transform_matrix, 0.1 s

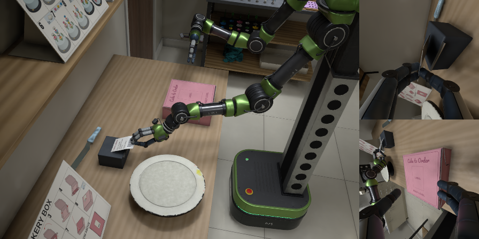R 594 -126 218, 9 70 -71, -2 -71 -71, 74, tips 0 -46 145, 12 44 146, -12 45 146. L 792 437 126, 90 37 -23, -23 -4 -97, 0, tips 0 7 144, 12 -5 146, -12 -6 146. Base. Camera 559 1460 1221, 3 -74 -68, -99 -9 5
right matrix: 0.996 -0.019 0.086 0.594 -0.074 -0.707 0.703 -0.126 0.047 -0.707 -0.706 0.218; gripper: 0.074; thumb: 0.000 -0.046 0.145; index: 0.012 0.044 0.146; middle: -0.012 0.045 0.146
left matrix: 0.372 -0.231 0.899 0.792 -0.927 -0.041 0.373 0.437 -0.049 -0.972 -0.229 0.126; gripper: 0.000; thumb: 0.000 0.007 0.144; index: 0.012 -0.005 0.146; middle: -0.012 -0.006 0.146
base: 0.000 0.000 0.000

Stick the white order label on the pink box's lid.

right gripper: 0.073; index: 0.012 0.045 0.146; middle: -0.012 0.045 0.147
left matrix: 0.367 -0.301 0.880 0.772 -0.927 -0.034 0.374 0.439 -0.083 -0.953 -0.292 0.173; thumb: 0.000 -0.004 0.139; index: 0.012 0.004 0.142; middle: -0.012 0.004 0.141
